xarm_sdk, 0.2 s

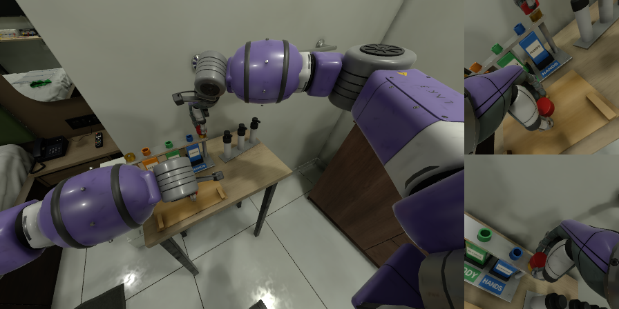R 622 -156 148, 0 0 -100, 100 0 0, 29, tips 15 25 124, 24 68 125, 7 69 125, -10 42 56. L 488 -54 23, 0 0 -100, -100 8 0, 47, tips 15 -16 124, 24 -78 125, 6 -78 125, -10 -40 66. Base. Head -29 45. Camera 184 -39 455, 62 -34 -70, -48 -88 0
right.set_servo_cartesian([622.4, -155.6, 147.6, 179.8, 0.1, 90.2])
right.set_gripper_position(256)
right.move_thumb(14.8, 24.5, 124.4)
right.move_index(23.8, 67.9, 124.9)
right.move_middle(6.7, 69.1, 125.5)
right.move_ring(-10.0, 42.3, 56.2)
left.set_servo_cartesian([487.8, -54.1, 23.0, 179.7, -0.1, -94.7])
left.set_gripper_position(419)
left.move_thumb(15.0, -15.6, 124.4)
left.move_index(23.7, -77.7, 125.3)
left.move_middle(6.1, -78.2, 125.2)
left.move_ring(-9.8, -40.3, 65.9)
base.move(0.0, 0.0, 0.0)
head.move(-28.6, 44.8)

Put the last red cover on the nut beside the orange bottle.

right.set_servo_cartesian([622.3, -155.4, 147.7, 179.8, 0.1, 90.2])
right.set_gripper_position(123)
right.move_thumb(15.3, 38.6, 121.3)
right.move_index(22.9, 61.7, 123.4)
right.move_middle(6.5, 62.1, 123.2)
right.move_ring(-9.9, 41.9, 56.8)
left.set_servo_cartesian([488.0, -53.5, 22.1, 179.8, -0.1, -94.6])
left.move_thumb(15.1, -15.3, 124.4)
left.move_index(23.7, -77.3, 125.3)
left.move_middle(6.0, -78.2, 125.2)
left.move_ring(-9.8, -40.5, 65.5)
